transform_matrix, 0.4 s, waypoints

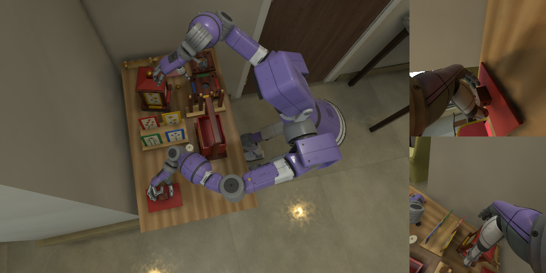R 537 -195 1145, 0 0 -100, 100 0 0, 96, tips 15 -12 123, 21 106 124, 4 106 125, -13 107 122. L 681 180 801, -1 79 -61, -100 -1 0, 60, tips 15 -9 124, 24 -84 125, 7 -84 126, -10 -40 66. Base. Camera 552 355 1997, -10 -33 -94, -98 21 3
right matrix: 0.000 1.000 0.001 0.537 1.000 0.000 0.000 -0.195 0.000 0.001 -1.000 1.145; gripper: 0.096; thumb: 0.015 -0.012 0.123; index: 0.021 0.106 0.124; middle: 0.004 0.106 0.125; ring: -0.013 0.107 0.122
left matrix: 0.001 -1.000 -0.008 0.681 -0.610 -0.007 0.792 0.180 -0.792 0.004 -0.610 0.801; gripper: 0.060; thumb: 0.015 -0.009 0.124; index: 0.024 -0.084 0.125; middle: 0.007 -0.084 0.126; ring: -0.010 -0.040 0.066
base: 0.000 0.000 0.000

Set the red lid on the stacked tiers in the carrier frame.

right matrix: -0.001 1.000 0.001 0.537 1.000 0.001 0.000 -0.195 0.000 0.001 -1.000 1.145
left matrix: 0.002 -1.000 -0.007 0.681 -0.611 -0.006 0.792 0.180 -0.792 0.003 -0.611 0.794; gripper: 0.059; thumb: 0.015 -0.012 0.124; index: 0.024 -0.082 0.125; middle: 0.007 -0.082 0.126
